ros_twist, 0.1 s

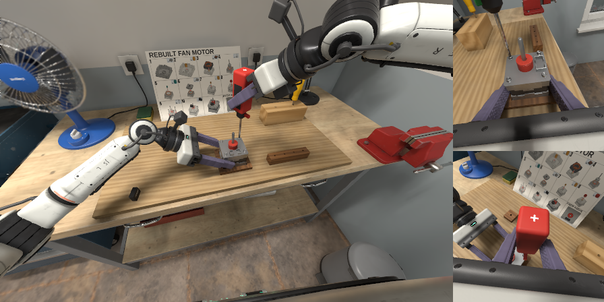R 543 -94 1123, 59 43 -68, 59 -80 0, 42. L 497 -54 950, 9 -83 -55, -99 -11 0, 82. Base. Camera 149 -10 1331, 69 -9 -72, -12 -99 0

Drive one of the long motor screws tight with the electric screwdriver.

right_twist: {linear: {x: 0.001, y: 0.003, z: -0.001}, angular: {x: 0.00, y: 0.00, z: 0.00}}
right_gripper: {position: 0.032}
left_twist: {linear: {x: 0.000, y: 0.000, z: 0.000}, angular: {x: 0.00, y: 0.00, z: 0.00}}
left_gripper: {position: 0.072}
cmd_vel: {linear: {x: 0.000, y: 0.000}, angular: {z: 0.00}}
